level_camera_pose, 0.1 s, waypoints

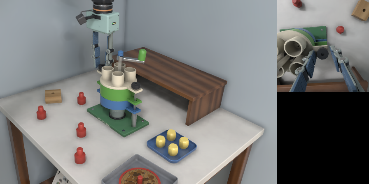R -101 421 975, 0 100 0, -82 0 57, 40. Base. Camera 607, 3 48 88, 100 -6 0
R475605494500600500418500557040 B500500500

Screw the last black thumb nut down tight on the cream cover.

R475605494499600500405499469040
